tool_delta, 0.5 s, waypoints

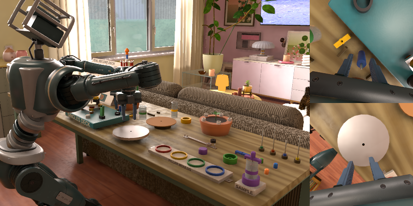R -118 450 1396, 1 100 0, 95 -1 32, 40. L -200 511 1783, 0 100 -1, -97 1 25, 43. Base. Camera 562, 0 26 96, 100 0 0

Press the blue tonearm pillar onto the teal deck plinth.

R500500500500500498500 L500500510499499500468 B500500500
